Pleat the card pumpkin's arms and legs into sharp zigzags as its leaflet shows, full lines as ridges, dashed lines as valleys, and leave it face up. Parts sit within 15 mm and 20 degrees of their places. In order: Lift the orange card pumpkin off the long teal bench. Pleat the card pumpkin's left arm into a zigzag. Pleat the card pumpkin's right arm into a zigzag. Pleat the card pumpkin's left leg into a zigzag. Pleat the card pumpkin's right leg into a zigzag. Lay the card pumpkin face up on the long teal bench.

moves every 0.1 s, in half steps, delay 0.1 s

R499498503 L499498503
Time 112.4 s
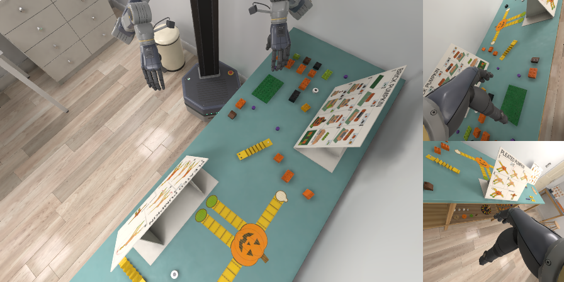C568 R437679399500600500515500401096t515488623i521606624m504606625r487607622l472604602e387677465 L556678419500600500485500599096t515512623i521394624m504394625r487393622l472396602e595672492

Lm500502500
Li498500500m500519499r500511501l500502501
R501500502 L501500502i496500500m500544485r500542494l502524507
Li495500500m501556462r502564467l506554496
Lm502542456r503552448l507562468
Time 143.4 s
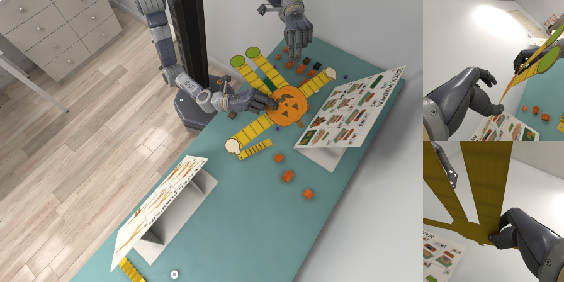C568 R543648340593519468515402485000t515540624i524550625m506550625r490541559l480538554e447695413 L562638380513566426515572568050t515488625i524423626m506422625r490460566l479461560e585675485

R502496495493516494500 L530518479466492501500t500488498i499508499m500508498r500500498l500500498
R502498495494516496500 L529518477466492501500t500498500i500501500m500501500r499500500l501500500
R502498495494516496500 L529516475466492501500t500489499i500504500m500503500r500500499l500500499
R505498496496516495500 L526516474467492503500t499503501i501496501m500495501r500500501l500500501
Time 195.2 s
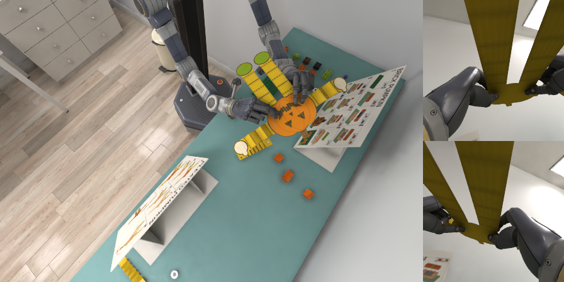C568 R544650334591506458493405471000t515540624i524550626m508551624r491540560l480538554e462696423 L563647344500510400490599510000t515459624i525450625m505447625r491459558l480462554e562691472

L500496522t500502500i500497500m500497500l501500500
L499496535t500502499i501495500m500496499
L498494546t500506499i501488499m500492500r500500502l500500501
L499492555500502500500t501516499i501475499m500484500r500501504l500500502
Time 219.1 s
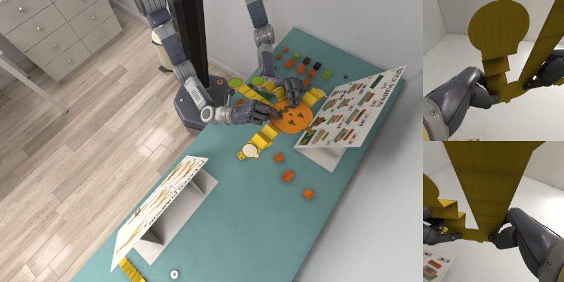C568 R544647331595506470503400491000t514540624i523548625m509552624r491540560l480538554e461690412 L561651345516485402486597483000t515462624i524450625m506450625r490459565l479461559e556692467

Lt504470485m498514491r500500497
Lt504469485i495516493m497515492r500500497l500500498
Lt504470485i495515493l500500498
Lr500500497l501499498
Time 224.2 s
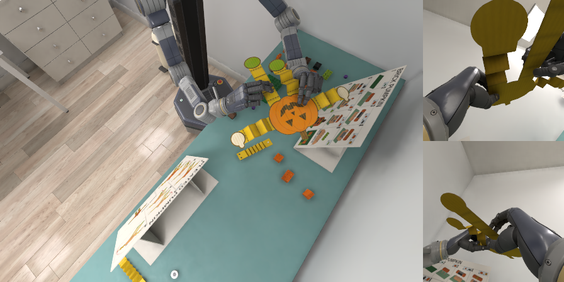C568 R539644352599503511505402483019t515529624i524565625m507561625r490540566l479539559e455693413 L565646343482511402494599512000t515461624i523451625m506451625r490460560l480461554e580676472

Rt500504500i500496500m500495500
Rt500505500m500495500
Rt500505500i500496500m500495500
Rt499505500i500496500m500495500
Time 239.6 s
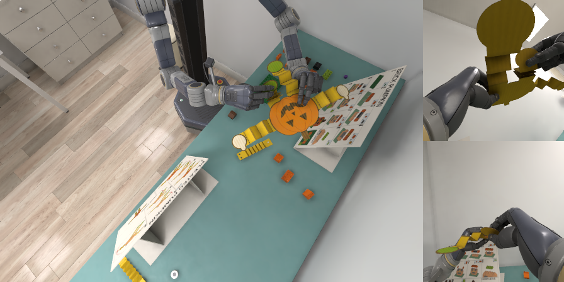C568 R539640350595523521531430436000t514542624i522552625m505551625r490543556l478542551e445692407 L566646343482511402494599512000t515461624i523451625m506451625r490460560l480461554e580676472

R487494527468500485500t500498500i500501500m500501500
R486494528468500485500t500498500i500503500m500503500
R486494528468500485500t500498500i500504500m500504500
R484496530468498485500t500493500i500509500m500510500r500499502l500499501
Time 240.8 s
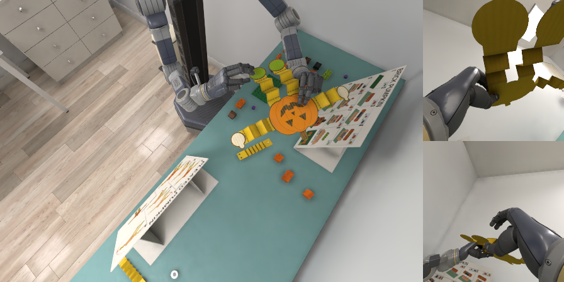C568 R522639363599507513509402484042t515519624i524575625m506575625r490540563l478539559e445699420 L566646343482511402494599512000t515461624i523451625m506451625r490460560l480461554e580676472

R450488464506502515500r500500502
R460484450508504520500r500500502
R469482441511506526500e475468441
R476484443511506526500
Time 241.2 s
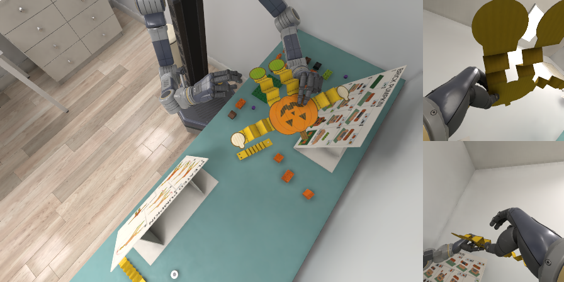C568 R513637356598516511518404480042t515518624i524576625m506575625r490540565l478539559e442697414 L565646343482511402494599512000t515461624i523451625m506451625r490460560l480461554e580676472

R484488461507504517500
R493494483503502507500
hold
hold
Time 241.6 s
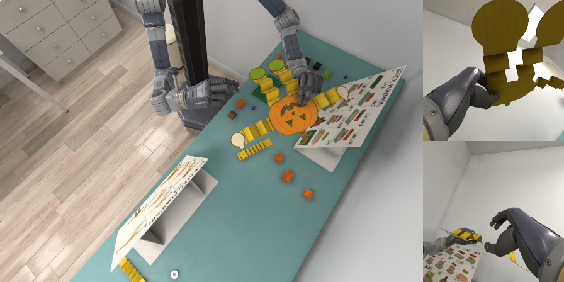C568 R509635347596528510530408474042t515518624i524576625m506575625r490540566l478539559e438692406 L565646343482511402494599512000t515461624i523451625m506451625r490460560l480461554e580676472

hold
hold
R485492532497502499500 L508506510507494506500
R472486564492502497500 L520516518513488510500
R466484575491504495500 L526516522515486511500
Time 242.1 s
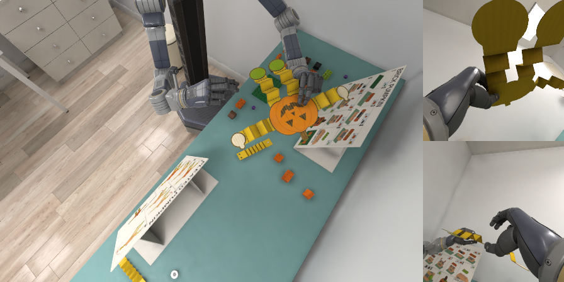C568 R509635347596528510530408474042t515518624i524576625m506575625r490540566l478539559e437693407 L566646343482511402494599512000t515461624i523451625m506451625r490460560l480461554e579677473

R468484574491502495500 L526516522516486513500
R469486571491502495500 L525518518516486513500
R471488566491502495500 L524518516514486514500
R483492542 L524518516514486512500
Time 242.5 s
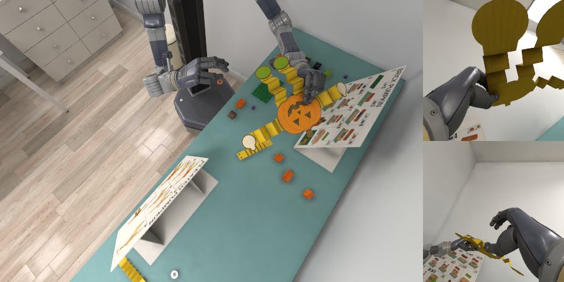C568 R501632365597525505525405480042t515518624i524576625m506575625r490540566l478539559e435699418 L573651348492523403481595524000t515461624i523451625m506451625r490460560l480461554e574685478

R494496516 L525518518515486511500
L525518518516488513500
L525518518516488513500
L527518519515486511500
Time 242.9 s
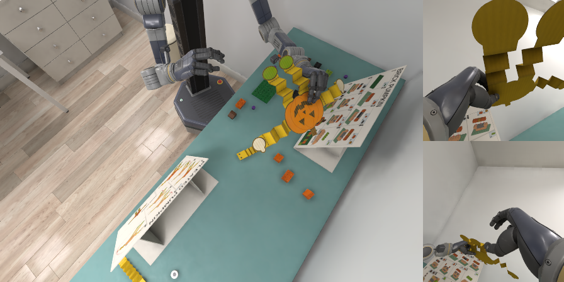C568 R499631370597524504524405482042t515518624i524576625m506575625r490540566l478539559e435701421 L578656351499534406470590532000t515461624i523451625m506451625r490460560l480461554e562694478

L527518519514486512500
L527518517514486514500
L527518517516486513500
L525518518515486511500
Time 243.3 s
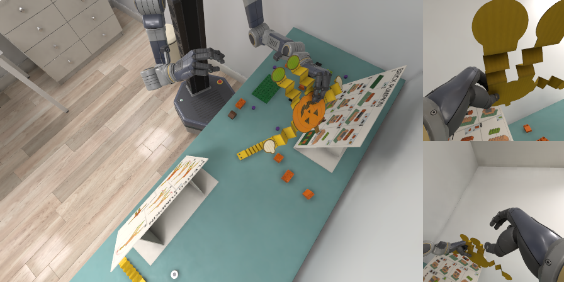C568 R499631370597524504524405482042t515518624i524576625m506575625r490540566l478539559e435701421 L584660354504543410459583538000t515461624i523451625m506451625r490460560l480461554e551698475

L522514517513488510500
L515508511508492508500e484500487
L507502506503496503500
hold
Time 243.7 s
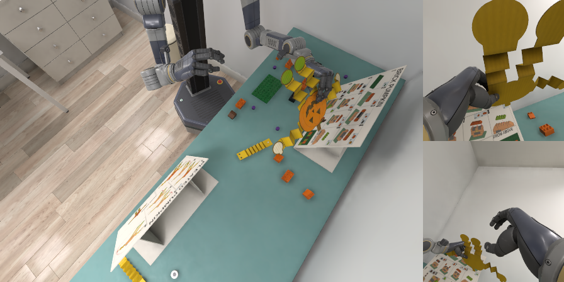C568 R499631370597524504524405482042t515518624i524576625m506575625r490540566l478539559e435701421 L590664358508553415448575542000t515461624i523451625m506451625r490460560l480461554e546699473

hold
L499498503
hold
B501498500
B505492499
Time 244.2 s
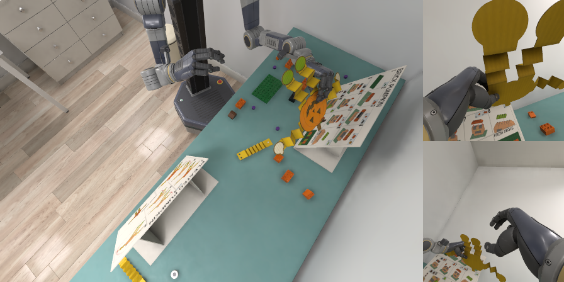C568 R499631370597524504524405482042t515518624i524576625m506575625r490540566l478539559e435701421 L590664358508553416448574542000t515461624i523451625m506451625r490460560l480461554e545699473

B511484497
B518475496
B523467495
R493500494500500500500 B527460495
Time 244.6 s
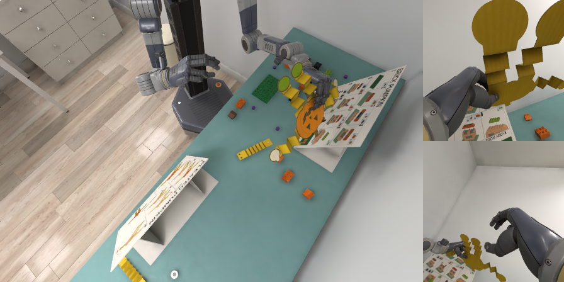C568 R495631363597524503524405482042t515518624i524576625m506575625r490540566l478539559e431701414 L586664351508553416448574542000t515461624i523451625m506451625r490460560l480461554e542699465

B531455494
B534450493
B536447492
B537445492
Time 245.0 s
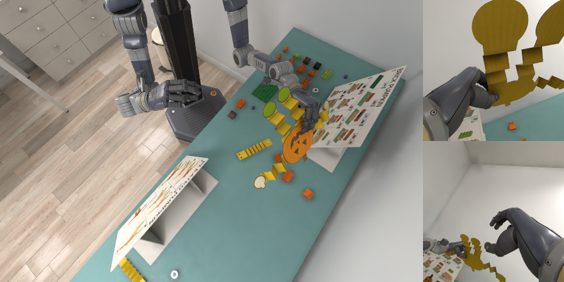C568 R479631338597524501524405481042t515518624i524576625m506575625r490540566l478539559e419701394 L570664324506553416449574543000t515461624i523451625m506451625r490460560l480461554e530699443

B538445492
B538445492
B536447492
B533451492
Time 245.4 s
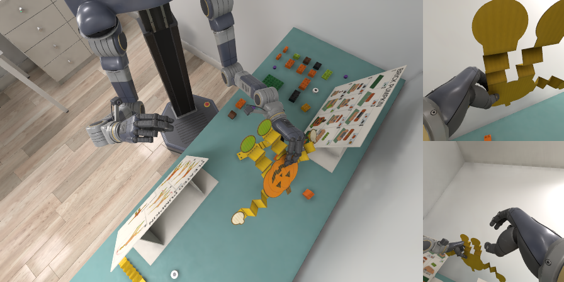C568 R462631312597524499523405481042t515518624i524576625m506575625r490540566l478539559e403701369 L552664295504553416451574545000t515461624i523451625m506451625r490460560l480461554e516699416

R500498506 B530456493
B526461495
B522468496
B517476496
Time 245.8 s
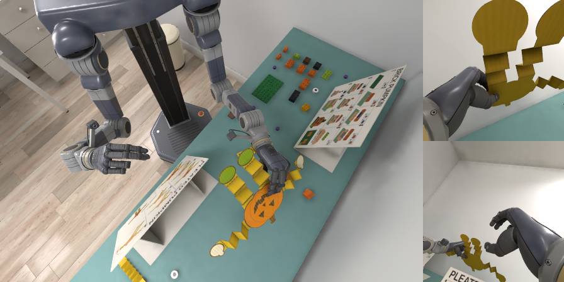C568 R447631292597524497523405480042t515518624i524576625m506575625r490540566l478539559e389701350 L537664274502553416451574546000t515461624i523451625m506451625r490460560l480461554e503699394

B511485497
B505493499
hold
hold
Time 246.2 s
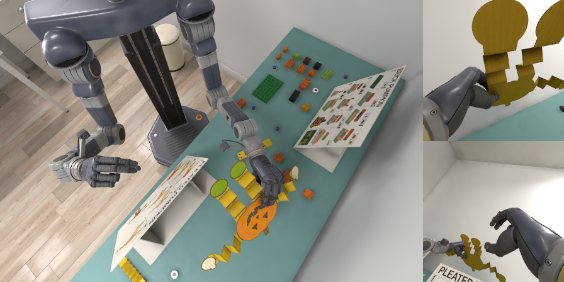C568 R443631286597524496523405480042t515518624i524576625m506575625r490540566l478539559e384701342 L533664267502553415452574546000t515461624i523451625m506451625r490460560l480461554e498699385

hold
hold
L503530477
L508560458
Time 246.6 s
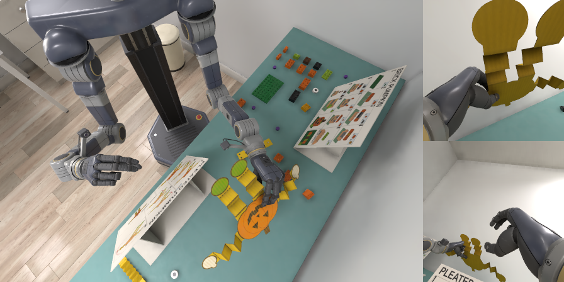C568 R444631286597524496523405480042t515518624i524576625m506575625r490540566l478539559e384701342 L533665267502553415452575546000t515461624i523451625m506451625r490460560l480461554e498699385

R502498504 L512572452
L514570451
L512570452
L511568454
